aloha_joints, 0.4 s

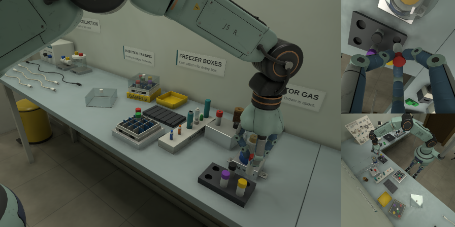R joints 40 45 65 8 60 49, 483 -409 114, 5 -2 -100, -4 -100 2, 16, tips 0 -14 146, 15 8 146, -15 9 146. Torso joints 247. Base. Camera -2 -529 469, 68 56 -47, 65 -76 4
[0.696, 0.790, 1.128, 0.138, 1.052, 0.857, 0.11, 0.000, -0.014, 0.146, 0.015, 0.008, 0.146, -0.015, 0.009, 0.146, 0.247, 0.000, 0.000, 0.000]

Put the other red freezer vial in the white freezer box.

[0.683, 0.534, 1.345, 0.141, 0.937, 0.838, 0.01, 0.000, -0.007, 0.143, 0.005, 0.003, 0.141, -0.006, 0.003, 0.141, 0.247, 0.000, 0.000, 0.000]
